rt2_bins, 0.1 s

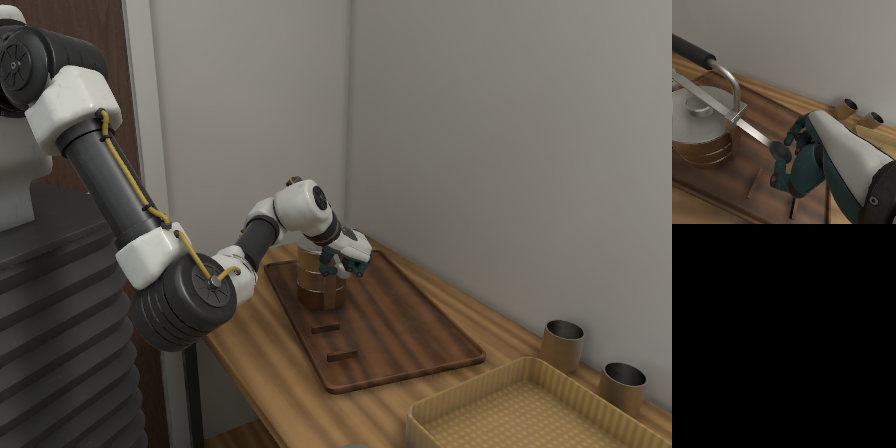R 408 -411 941, 20 20 -96, 73 -68 2, 13, tips 18 26 107, 18 64 108, 6 45 63, -10 43 56, -22 42 51. Base. Camera -469 -818 1434, 84 41 -37, 45 -89 2

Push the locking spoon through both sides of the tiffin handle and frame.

0 128 128 132 121 135 129 255 128 128 128 128 128 128 128 128 128 128 128 128 128 128 128 128 128 128
